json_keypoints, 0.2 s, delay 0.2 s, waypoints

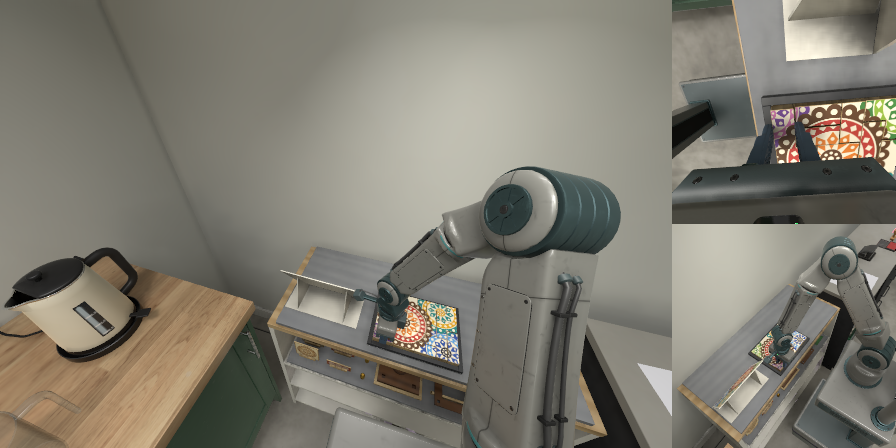R 392 139 856, 0 0 -100, 100 -3 0, 28. Base. Camera 6 174 1556, 75 22 -62, 28 -96 0
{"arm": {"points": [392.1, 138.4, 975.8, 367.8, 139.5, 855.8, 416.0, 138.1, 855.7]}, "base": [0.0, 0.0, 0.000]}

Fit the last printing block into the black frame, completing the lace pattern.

{"arm": {"points": [392.0, 138.3, 975.8, 362.8, 139.5, 855.8, 421.0, 137.8, 855.7]}, "base": [-0.2, 0.0, 0.000]}
